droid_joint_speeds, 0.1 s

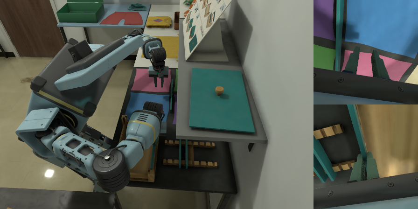R joints 138 32 -101 115 99 -82 -12, 447 -107 81, 0 -1 -100, -100 -5 0, 7. L joints 123 66 -81 127 -85 98 -26, 416 293 99, 0 1 -100, -100 -5 0, 26. Torso joints 308. Base. Camera 563 -700 910, -12 71 -70, 99 14 -3

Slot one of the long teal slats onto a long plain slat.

[-0.04, 0.00, -0.02, 0.01, -0.05, 0.03, 0.01, 1.00, 0.00, 0.00, 0.00, 0.00, 0.00, 0.00, 0.00, 0.77, 0.000, 0.000, 0.000, 0.00]
